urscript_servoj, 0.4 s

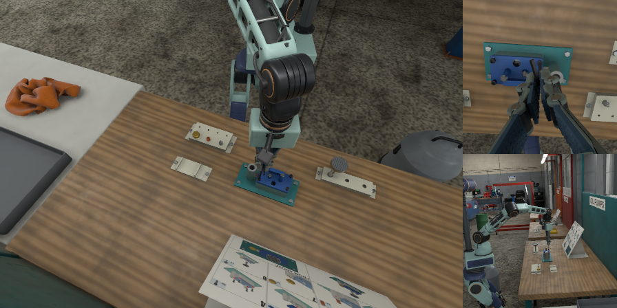R joints 41 50 61 80 -45 76 -158, 596 -63 156, 0 -1 -100, 0 -100 1, 4. Torso joints 368. Base. Camera 888 -139 681, -52 -1 -85, -4 100 1
servoj([0.7196, 0.8804, 1.0720, 1.3898, -0.7810, 1.3204, -2.7555])
rq_move(248)
set_torso([0.368])
set_base([0.000, 0.000, 0.0000])

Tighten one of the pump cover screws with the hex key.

servoj([0.7289, 0.8936, 1.0798, 1.4063, -0.7987, 1.3035, -2.8359])
rq_move(255)
